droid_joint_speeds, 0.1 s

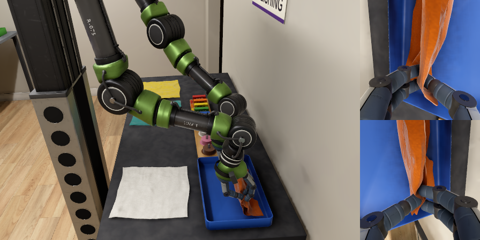R joints 14 3 77 -5 -97 -15, 474 -318 74, 37 1 -93, 93 1 37, 0, tips 0 -6 142, 12 6 144, -12 7 145. L joints -43 34 26 12 -73 39, 487 -135 55, 39 0 -92, -92 -1 -39, 0, tips 0 6 146, 12 -4 147, -12 -4 147. Torso joints 837. Base. Camera 294 -973 737, 0 86 -50, 100 -3 -5

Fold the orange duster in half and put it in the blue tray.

[0.04, -0.10, -0.01, -0.01, 0.09, -0.04, 1.00, 0.000, 0.000, 0.000, 0.000, 0.000, 0.000, 0.000, 0.000, 0.000, -0.07, -0.12, 0.12, 0.02, 0.02, 0.06, 1.00, 0.000, 0.000, 0.000, 0.000, 0.000, 0.000, 0.000, 0.000, 0.000, 0.000, 0.000, 0.000, 0.00]
